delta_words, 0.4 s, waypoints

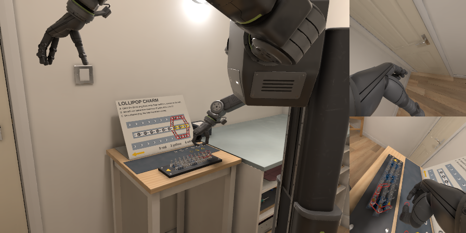R 130 405 1096, 3 100 -3, -97 2 -23, 6, tips 14 26 90, 15 53 92, 5 37 62, -8 34 55, -18 33 50. L -281 6 636, 0 100 0, 100 0 -8, 81, tips 13 10 103, 18 -89 104, 3 -89 105, -11 -90 102, -24 -88 86. Base. Camera 466, 0 23 97, 100 -1 0

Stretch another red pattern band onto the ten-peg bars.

R left 21 down 3 away 14 tipnear 2 ccw 28 open 1t501501500i500500500m500499499r500500500l500500499 L right 0 B500500500
